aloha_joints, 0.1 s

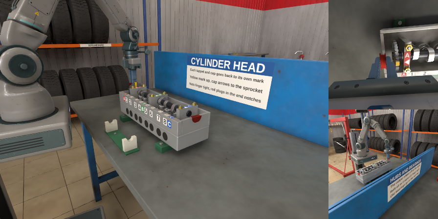R joints -24 25 0 113 1 41 16, 476 195 965, 1 1 -100, 15 -99 -1, 13. Torso joints 544. Base. Camera 202 -711 1156, 42 84 -34, 89 -45 -1
[-0.427, 0.435, 0.007, 1.974, 0.011, 0.720, 0.276, 0.12, 0.544, 0.000, 0.000, 0.000]

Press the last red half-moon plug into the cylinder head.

[-0.430, 0.451, 0.003, 1.980, 0.005, 0.703, 0.281, 0.00, 0.544, 0.000, 0.000, 0.000]
